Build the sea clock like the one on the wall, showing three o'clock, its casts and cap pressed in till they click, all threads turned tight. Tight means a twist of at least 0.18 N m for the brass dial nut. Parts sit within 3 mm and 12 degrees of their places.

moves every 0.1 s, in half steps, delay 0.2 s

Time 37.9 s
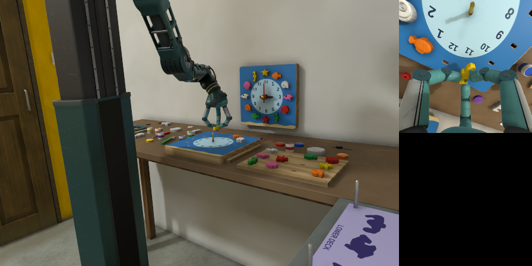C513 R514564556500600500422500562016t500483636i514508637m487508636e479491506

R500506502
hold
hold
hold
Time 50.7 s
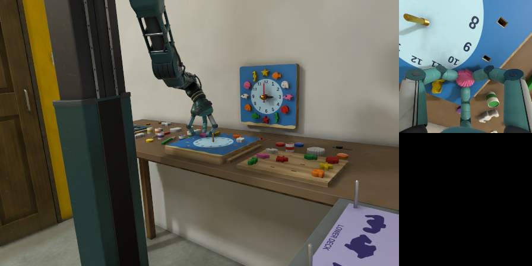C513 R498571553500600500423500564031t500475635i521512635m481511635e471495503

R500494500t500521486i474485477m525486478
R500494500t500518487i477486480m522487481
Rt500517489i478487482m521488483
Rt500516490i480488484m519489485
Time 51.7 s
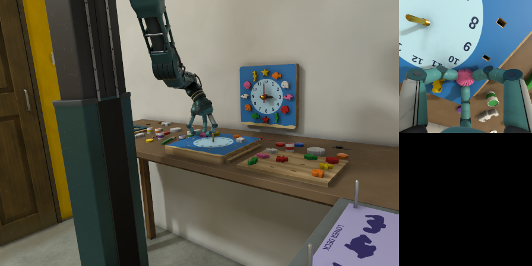C513 R498570553500600500423500564030t500475637i520512637m481511637e471496502

R505448491t500498500i502501500m497501500
R518442475500498500500t500500499
R539456450500494500500
R558476427500490500500t500501500
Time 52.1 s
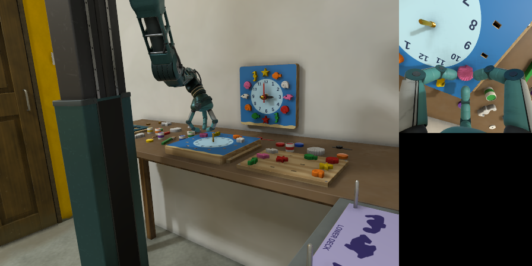C513 R499564553500600500423500564034t500473637i521512637m479512637e471497500

R566490415498488500500
R568498413498488500500
R570500413500488500500
R570502413500488498500
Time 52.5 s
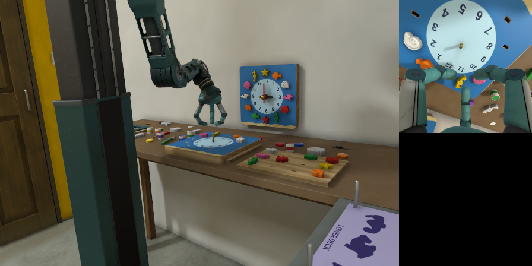C513 R509557540500600500419500559035t500474636i523513637m478513637e472502488

R568500413500488498500
R568500413500488498500
R568500413500488498500
R568502413500488498500
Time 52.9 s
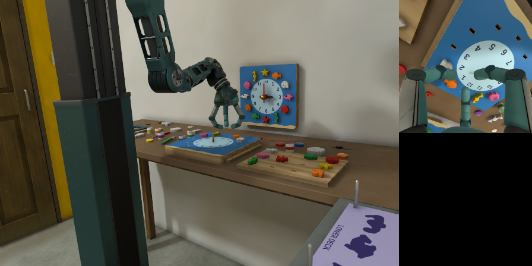C513 R523557521499600500414499552035t500474637i523513637m478513637e472505476

R568500413498488498500
R568500415498488500500
R568500415500488500500
R568500413500488498500
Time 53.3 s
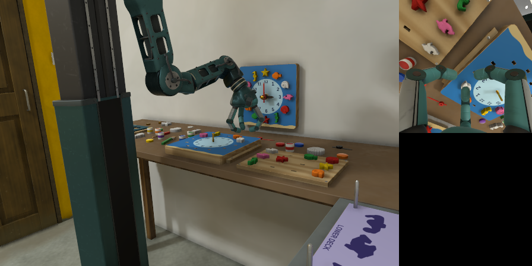C513 R538558503500600500410500544035t500474637i523513637m478513637e472506468

R568500413500488498500
R565504420500488498500
R558510429500488498500
R542522445498490498500
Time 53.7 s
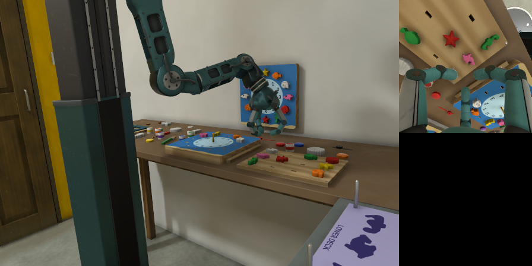C513 R552558485499600500407499536035t500474637i523513637m478513637e475506466

R527536464
R513544482
R505544493
R500532498
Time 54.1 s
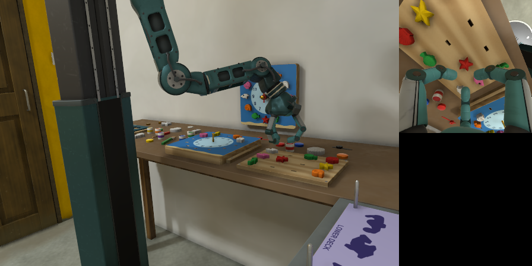C513 R561562473499600500404500530035t500474637i523513637m478513637e480505464

R500518500
hold
hold
hold
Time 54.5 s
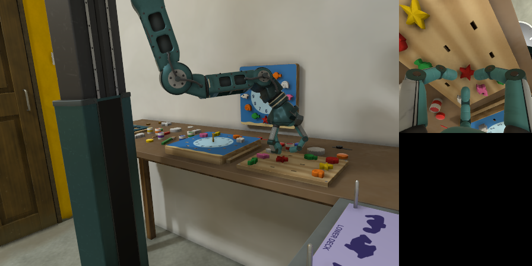C513 R562569472500600500405500530035t500474637i523513637m478513637e481505464

R500512500
R500522498
R500526498
R502524498
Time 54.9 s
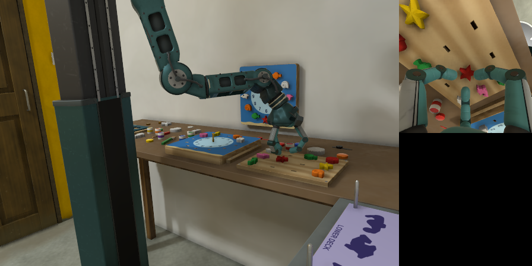C513 R562570472500600500405500530035t500474637i523513637m478513637e481505464

R500516498
R500506500502502500500
hold
R500498500500500500500t500503500i497498500m503499500
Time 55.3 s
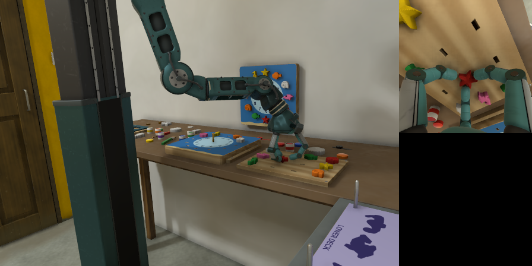C513 R562575472500600499405500530035t500474637i523513637m478513637e482505464

Rt500505500i495497500m504497500
Rt500505500
Rt500504500i495497500m504497500
Rt500503500m501500500
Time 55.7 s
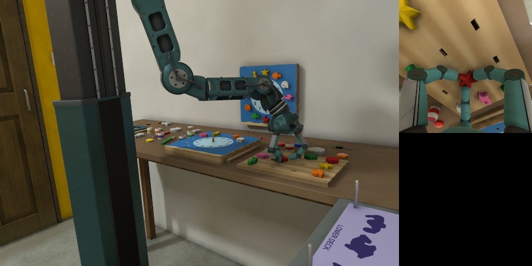C513 R562575472500600500405500530031t500476637i520512637m480512637e482505464

Rt500499499i498499498m502499498
Rt500501498i495497496m505497497
Rt500503497i493496494m508496495
R500498500
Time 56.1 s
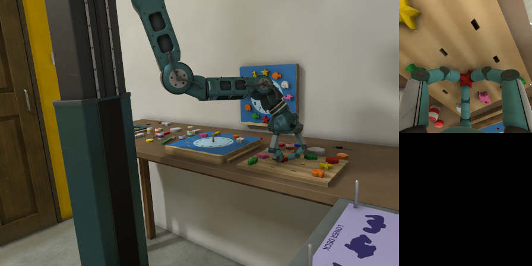C513 R562574472500600500405500530025t500479637i517510638m481511637e482505464

R500486500
R498470500
R490450503t500504498m508495495
R475438512i493496496
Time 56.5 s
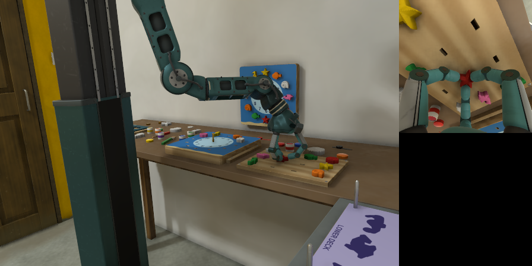C513 R562574472500600500405500530025t500479636i517510636m482511637e482505464

R447452526i492495495m509495494
R421474540t500505497i491495494m510494493
R406490546t500506497i490494494m511493493
R402496549
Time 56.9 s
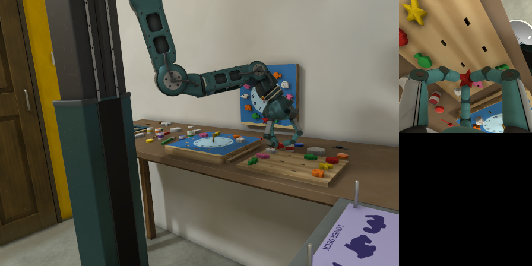C513 R557563475500600500405500530024t500479636i517510636m482511636e476506463

R400500549
R400502549i490494493
R402502549m511493492
R402502549
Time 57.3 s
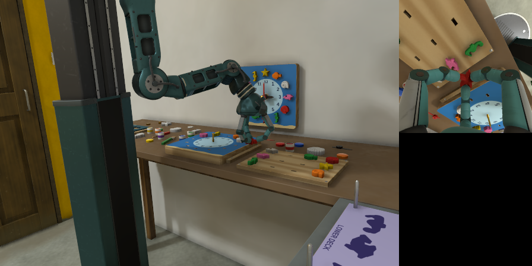C513 R537561485501600499405501530024t500479636i517510637m482511637e461507459

R401502551
R401502551
R402502551
R406502548
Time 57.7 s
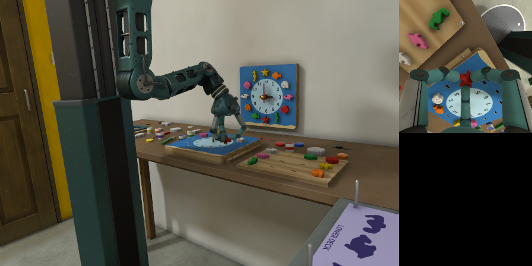C513 R516562495501600500405501530024t500479636i517510637m482511637e455507452

R419506540
R436514532
R461522522
R481528511
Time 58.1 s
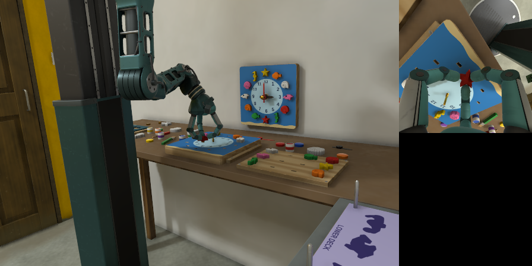C513 R497562504501600500405501530024t500479636i517510637m482511637e458507448

R495522505
hold
R500502500
hold
